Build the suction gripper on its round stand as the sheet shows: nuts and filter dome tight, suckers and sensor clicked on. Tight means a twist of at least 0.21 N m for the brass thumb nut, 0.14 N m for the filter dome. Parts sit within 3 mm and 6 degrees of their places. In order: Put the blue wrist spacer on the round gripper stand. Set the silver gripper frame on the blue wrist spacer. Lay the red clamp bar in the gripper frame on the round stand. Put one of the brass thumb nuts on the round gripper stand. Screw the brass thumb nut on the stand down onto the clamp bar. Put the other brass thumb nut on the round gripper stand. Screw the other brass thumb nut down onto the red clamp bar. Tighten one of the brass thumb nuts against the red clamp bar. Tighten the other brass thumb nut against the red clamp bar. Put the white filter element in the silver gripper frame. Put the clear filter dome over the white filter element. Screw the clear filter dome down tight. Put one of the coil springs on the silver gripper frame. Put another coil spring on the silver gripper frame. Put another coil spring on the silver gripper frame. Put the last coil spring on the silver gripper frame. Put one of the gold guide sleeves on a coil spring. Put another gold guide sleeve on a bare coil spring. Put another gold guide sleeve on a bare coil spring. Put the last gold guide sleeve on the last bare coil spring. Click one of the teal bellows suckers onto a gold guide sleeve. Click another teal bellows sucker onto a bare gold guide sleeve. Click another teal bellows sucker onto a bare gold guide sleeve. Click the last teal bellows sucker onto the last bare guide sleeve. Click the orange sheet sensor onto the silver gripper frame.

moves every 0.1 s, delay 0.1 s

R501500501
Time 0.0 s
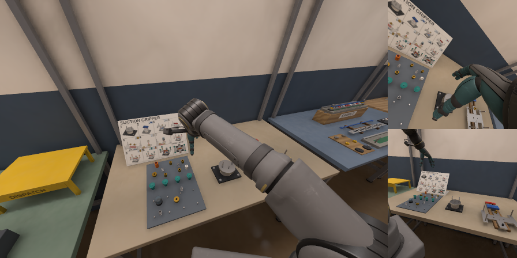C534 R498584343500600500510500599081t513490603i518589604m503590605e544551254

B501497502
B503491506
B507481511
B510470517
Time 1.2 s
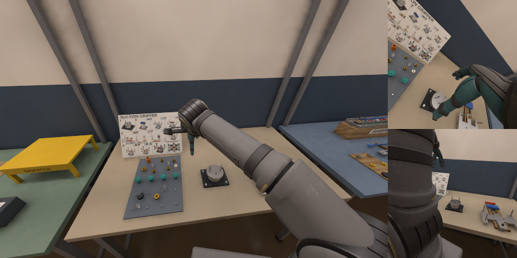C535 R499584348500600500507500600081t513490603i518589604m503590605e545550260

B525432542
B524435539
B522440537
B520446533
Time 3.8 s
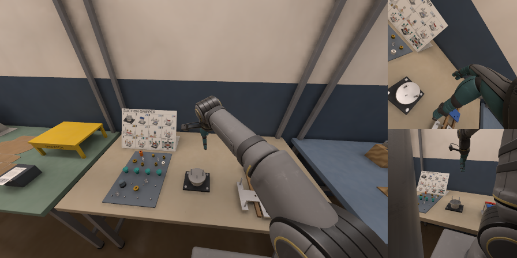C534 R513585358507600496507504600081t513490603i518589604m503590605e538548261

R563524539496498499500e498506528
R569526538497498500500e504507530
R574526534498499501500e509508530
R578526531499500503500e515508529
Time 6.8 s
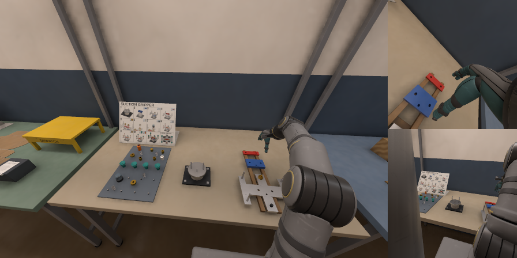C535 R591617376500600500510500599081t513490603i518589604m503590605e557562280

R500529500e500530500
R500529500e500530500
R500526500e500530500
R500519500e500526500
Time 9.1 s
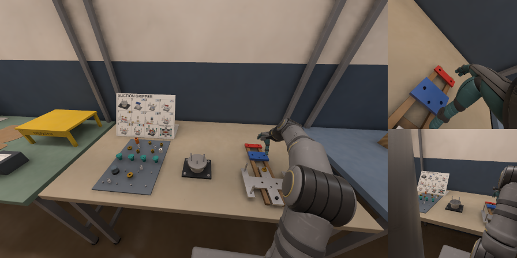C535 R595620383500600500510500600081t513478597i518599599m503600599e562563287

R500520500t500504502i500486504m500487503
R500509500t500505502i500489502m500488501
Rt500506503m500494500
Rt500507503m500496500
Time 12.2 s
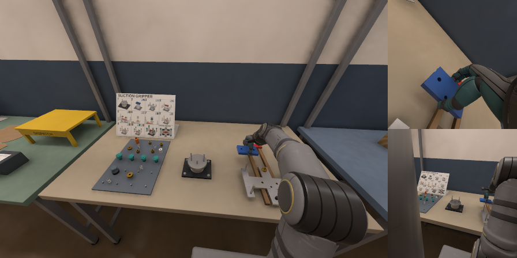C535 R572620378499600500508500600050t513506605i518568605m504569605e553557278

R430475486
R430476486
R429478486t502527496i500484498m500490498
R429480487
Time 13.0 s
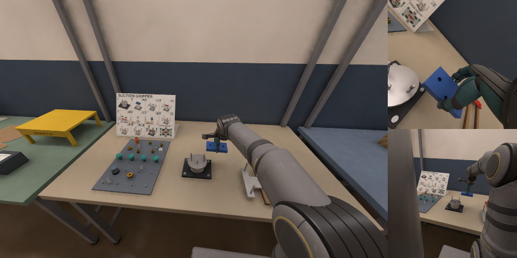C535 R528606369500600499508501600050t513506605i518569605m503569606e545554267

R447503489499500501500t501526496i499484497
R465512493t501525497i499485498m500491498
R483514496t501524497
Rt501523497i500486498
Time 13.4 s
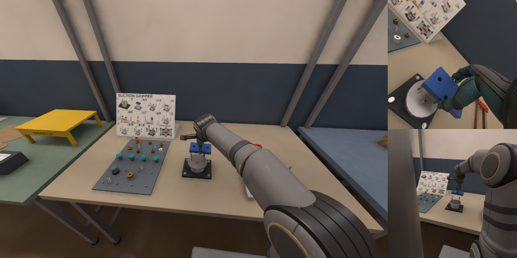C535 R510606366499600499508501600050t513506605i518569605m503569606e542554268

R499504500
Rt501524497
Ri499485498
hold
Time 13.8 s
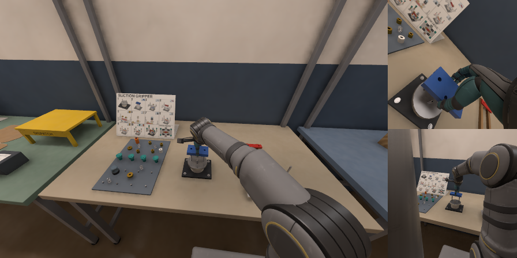C535 R508609365499600499508501600050t513506605i518569605m503569605e542554269

hold
Rt501526496i500484498
hold
hold
R502498501
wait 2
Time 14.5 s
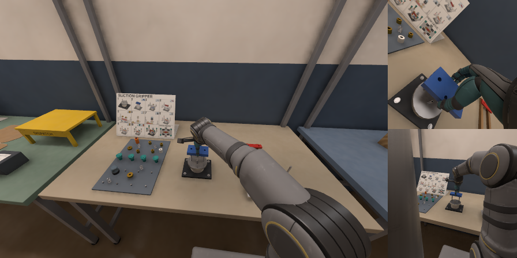C535 R509609365499600499508502600050t513506605i518569605m503569605e542554269

R501499500
hold
Rt501525497i500485498
R500500500501500499500
R500502500
R499504499501500498500
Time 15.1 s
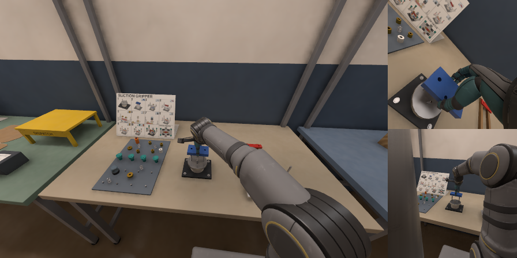C535 R509609366499600499508501600050t513506605i518569605m503569605e542554269

R498506499501499498500t501527496i499484497m501490498
R498506499i499483497
R499507499500500498500t501528495
R500507500500500499500m500490498
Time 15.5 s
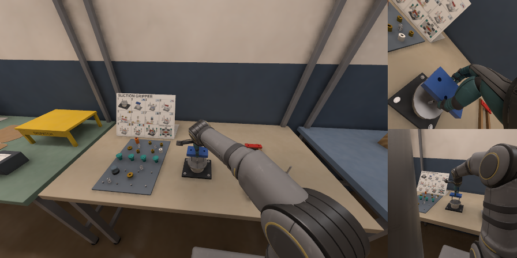C535 R508611365501600500507500600050t513506605i518568605m504569605e542554269

R501507500
R501507500
R501507500t501526496i499484497
R501507500t501525497i500485498m500491498
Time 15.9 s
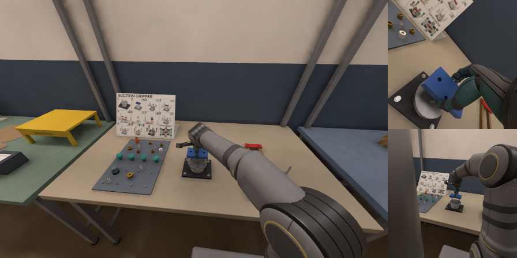C535 R508613365502600500507500600050t513506605i518569605m504569605e542554269

R501507500
R501507500t501523497i500486498
R501507500
R501507500t501525497
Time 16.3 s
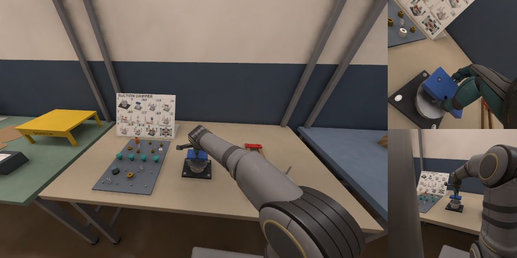C535 R508616365502600500507500600051t513506605i518569605m504569605e542554270

R501507500i499485498
R501507500
R501507501t502526496
R501507501t502527496i500484497
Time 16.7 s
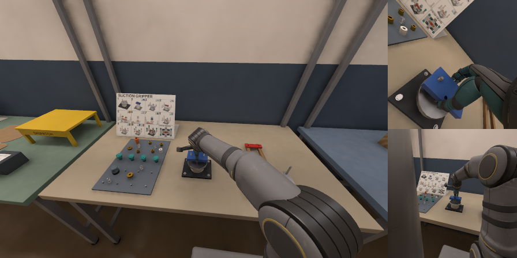C535 R508618365502600500507500600050t513506605i517569605m503569605e541554270

R501507501
R501507500
R501507500
R500507500
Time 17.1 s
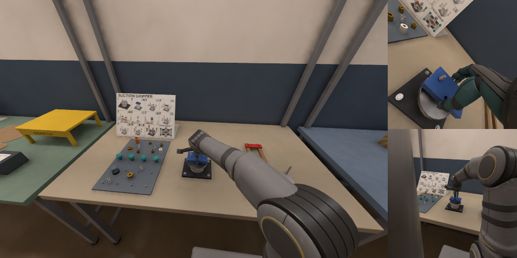C535 R508621365502600500508500600050t513506605i518568605m503569605e541554271

R500508500
R500508500
R501508500t501521498i499488499m500493499
Rt500508500i500495500m500497500
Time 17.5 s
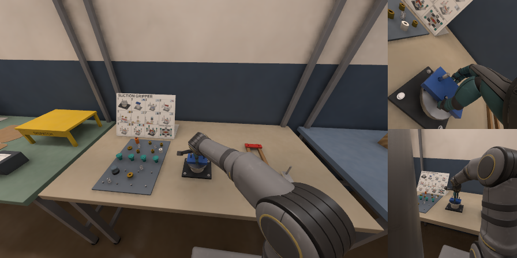C535 R508623365502600500508500600050t513506605i518568605m503569605e541555271

Rt500499500i500501500m500501500
Ri500501500m500501500
Rt500498500i500502500m500502500
Rt500498500i500502500m500502500
Rt500495500i500506500m500506500
Rt500495500i500508500m500508500
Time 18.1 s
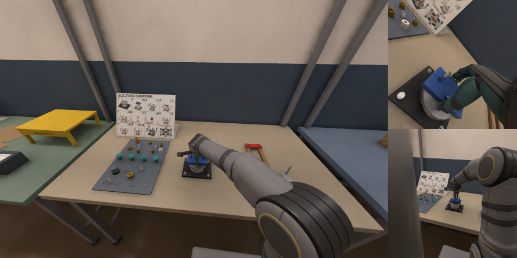C535 R508624365502600500507500600056t513503605i518571605m503571606e541555272

Rt500498500i500506500
hold
hold
hold
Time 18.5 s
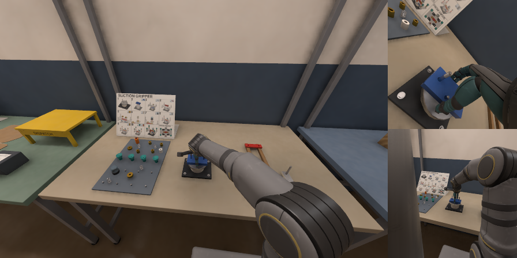C535 R508624365502600500507500600067t513499605i518578605m503579606e541555272

R501488500
R501476500t500497500i500504500m500503500
R501465500t500491499i500507500m500509500
R504461499t500486497i500514497m500514498
R518466495500502500500t500486495i500514495m500515496
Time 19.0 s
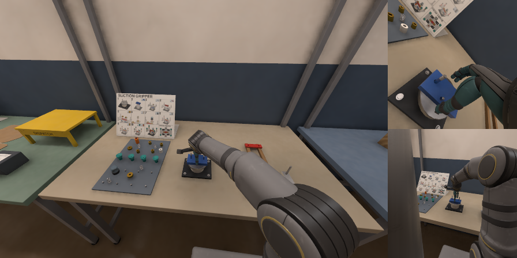C535 R508619365502600500508500600073t513496605i518582606m503582606e541554270

R535472490500504500500m500510496
R552483485500509500500
R562492482500513500500
R568500481500517500500
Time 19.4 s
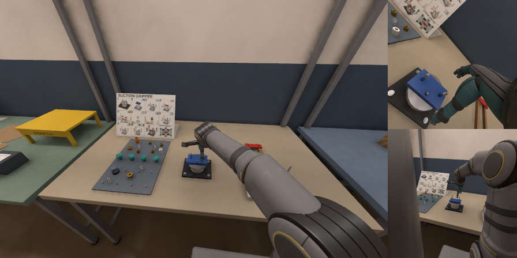C535 R516610363502600500511499599081t513483600i518595601m503596602e543553264

R570505480500519501500
R571508480500520500500
R571510480500520500500
R570511480500519500500
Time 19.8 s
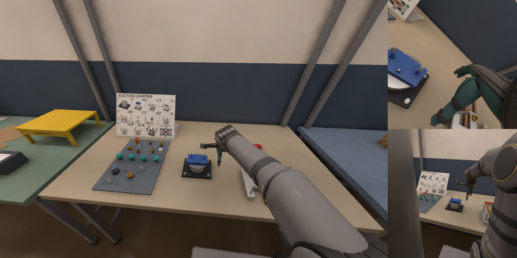C535 R534610358501600500527499596081t513483600i518596601m503597602e545553255

R570513480500519500500
R570514479500520500500
R570516480500520500500
R569518480500520500500
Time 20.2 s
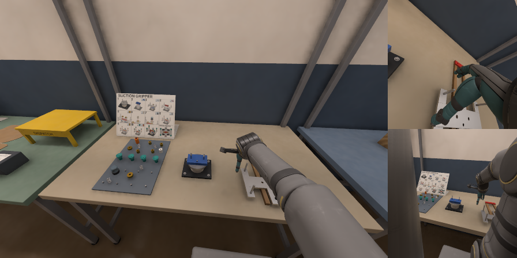C535 R558614351501600501548499588081t513483600i518596601m503597602e546553250

R568520480500519500500
R566524481500515500500
R562526482500511500500
R548529486
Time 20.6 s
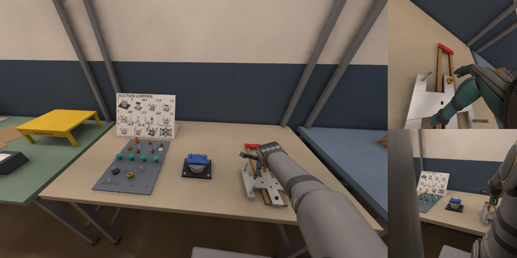C535 R579620345500600501565499576081t513483600i518596601m503597602e546553250

R533528490
R517522495
R508512498500501500500
hold
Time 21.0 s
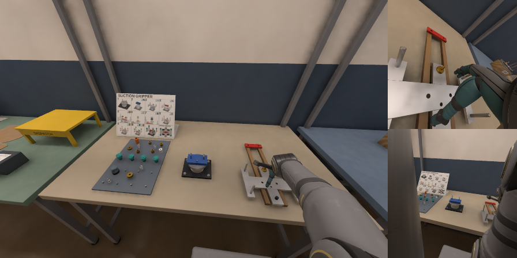C535 R591629341500600501569499573081t513483600i518596601m503597602e547553253

hold
hold
R500507500
R500515499499499500500t500503502i500495503m500497502
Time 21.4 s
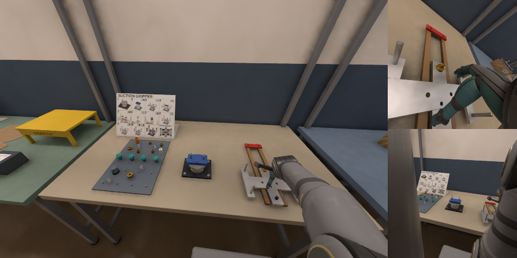C535 R592630341500600501569500572081t513483600i518596601m503597602e547553254

R500521499t500508504i500490505m500491504
R500521499t500513504i500485504m500487503
R500516500t500514504i500486503m500487502
Rt500511502i500493501m500489501
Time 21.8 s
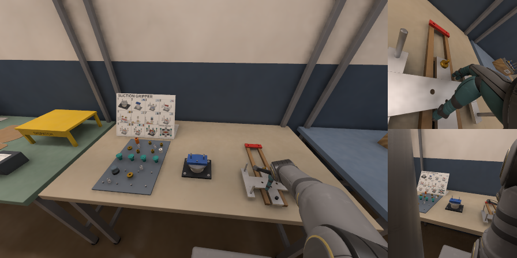C535 R592636340500600500569500573081t513491603i518584605m503587605e548553256

Rt499496499i500499500m500499500
Rt499510502i500490502m500496501
Rt499527502i500480501m500491500
Rt500541500i500473500m500486500
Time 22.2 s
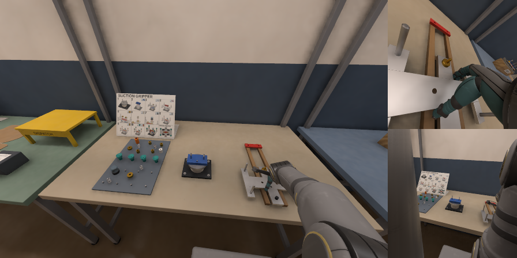C535 R592637341500600500569500573078t514492604i517581606m504584605e548553257

hold
Rt500543499i502473497m499480499
R500500501
R499492501
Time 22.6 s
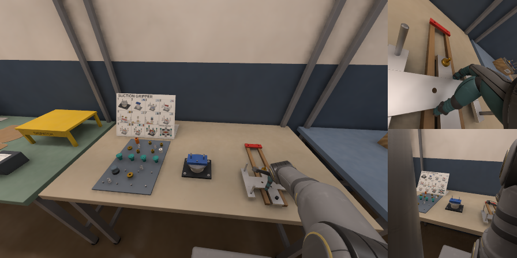C535 R592637341500600500569500573073t514494604i515576606m505583605e548553257

R495481502t499543499i502476497
R485466505
R472454510
R457450514
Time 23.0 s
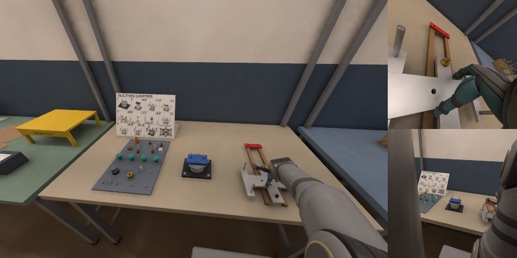C535 R590631341500600500569500573073t513494605i516575606m506582605e547553255

R446453517
R438459519
R434465520500500500500
R432469521
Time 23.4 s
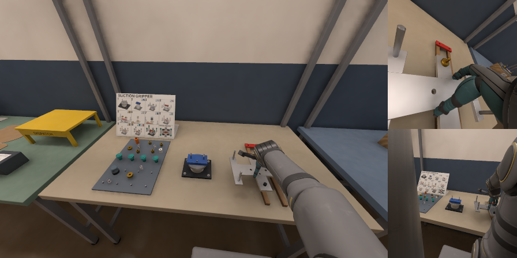C535 R574618346500600500569500573073t513494605i516575606m506582605e545553250

R431473522m496481498
R430476522
R429479522
R428481522
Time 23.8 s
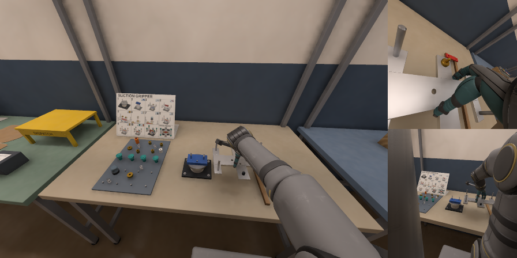C535 R555611352501600500569500573073t513494605i516575605m505582605e545553254

R428484522
R429486522
R429489522
R430495521
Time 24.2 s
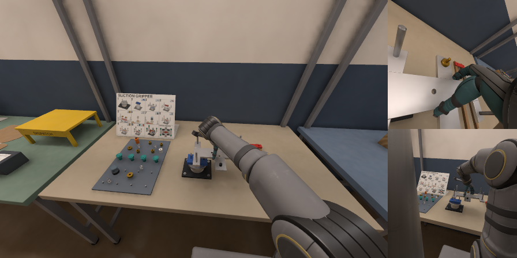C535 R533606358501600500569500573073t513494605i515575605m505582605e543553264

R435501519
R451510515
R470515509t500542500i503476498m496482499
R486514504
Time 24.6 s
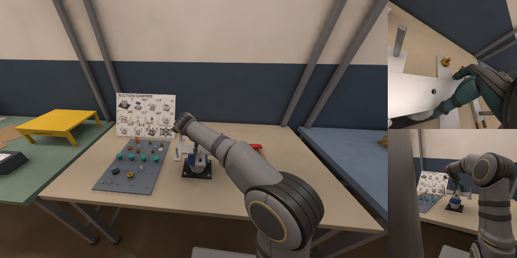C535 R513606364501600499569500573073t513494605i515575605m505582605e539557278

hold
hold
hold
hold
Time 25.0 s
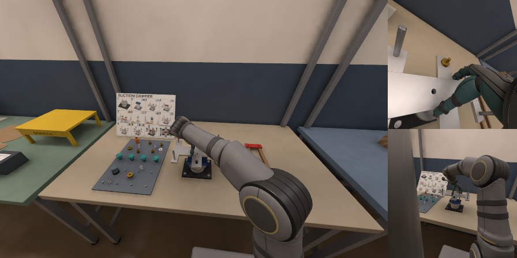C535 R509610366501600500569500573073t513494605i515575606m504583605e538558281

hold
R502499500
R502501500499501501500
R503503500499502502500
R503505500
R502505499
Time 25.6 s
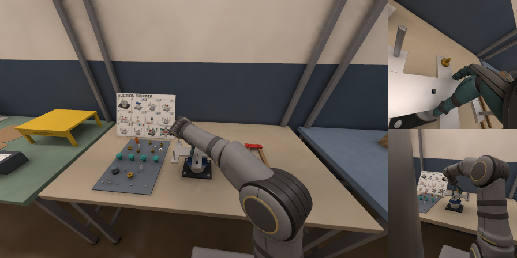C535 R509611366500600499569501572073t513494605i515575606m504583605e538558281

R502506499499501501500
R501506500t499542500i504476498
R501506500
R501505500
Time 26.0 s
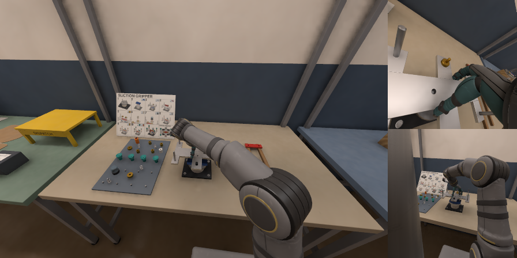C535 R509613365499600499570502571073t513494605i515575606m504583605e538558281

R501506500
R501506500
R501506500
R501505500m495481499
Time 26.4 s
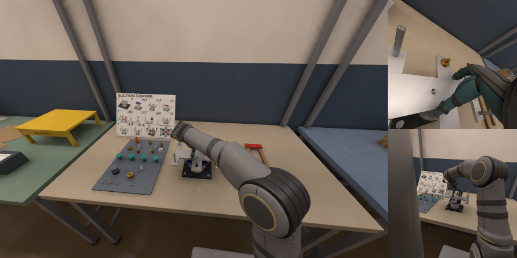C535 R509616365498600498570502571073t513493604i516575606m504583605e538558282

R501505500
R501505500
R501506500
R501507500t498538501i503477498m497482499
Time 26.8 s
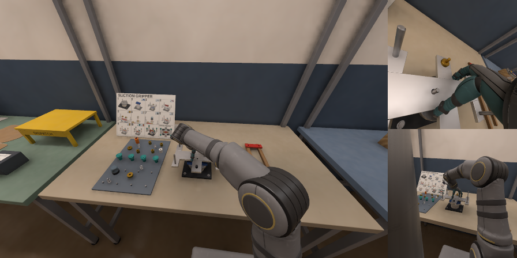C535 R509618366499600498570502571073t513493604i516575606m504583605e538559282

R501506500t499517503i501490500m499492500
Rt500499500i500501500m500501500
hold
Rt500499500i501502500m499502500
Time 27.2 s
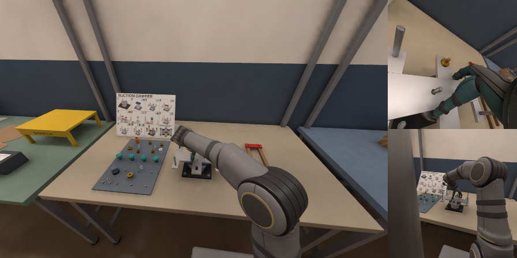C535 R509621366499600498570502571075t513492604i516576606m505583605e538559282

Rt500499500i501502500m499502500
Rt500497499i501504500m499504500
Rt500493497i501514498m499508499
Rt499493496i502516497
Rt499497498i501510498m499504499
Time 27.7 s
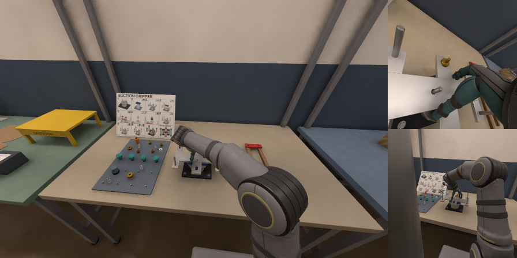C535 R509621366498600498570502571081t513488603i516583605m504588605e538559283

Rt499501500i501502499
Rt502503502m500499500
R501496500
R501485500
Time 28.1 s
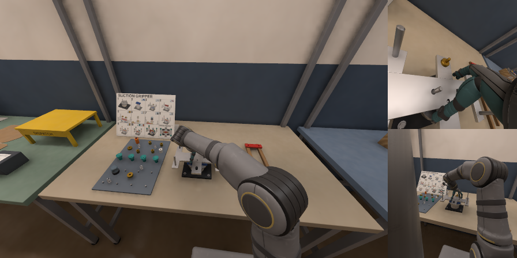C535 R509621366498600498570502571081t513486602i518589604m503592604e538559283

R502473500t499506502i500495501m500495501
R504461502t498511502i500490501m500490501
R511456505500499500500t498513502i500489501m500488501
R526457511500496500500t499509501m500488500
